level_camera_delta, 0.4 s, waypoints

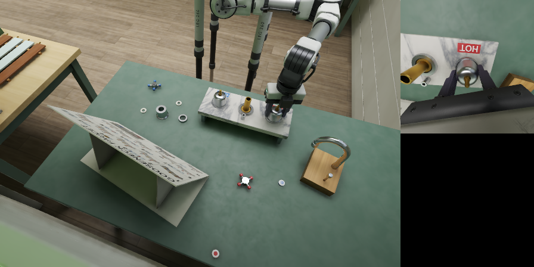R 261 616 481, 0 100 -1, 100 0 -4, 47. Base. Camera 719, 0 84 54, 100 0 0

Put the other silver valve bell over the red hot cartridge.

R500500500500500500512 B500500500
